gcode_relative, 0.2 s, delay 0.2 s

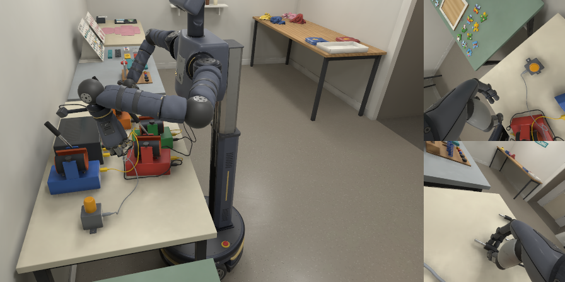R 242 -537 828, 6 -8 -99, -81 -58 0, 10, tips 15 33 124, 24 58 126, 6 59 124, -10 41 58, -21 40 53. L 441 371 1133, -24 -63 -74, 14 -78 61, 29, tips 15 -25 124, 23 -68 126, 6 -69 125, -10 -40 66, -22 -39 59. Base. Camera 457 1327 1711, -30 -80 -52, -94 33 4

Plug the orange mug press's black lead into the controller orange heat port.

T1 G91 G1 X6.1 Y20.2 Z32.3 A0.2 B-0.2 C1.9 S0.0
T1 M100 (thumb) 0.5 -1.0 0.4
T2 G91 G1 X0.0 Y0.0 Z0.0 A0.0 B0.0 C0.0 S29.0
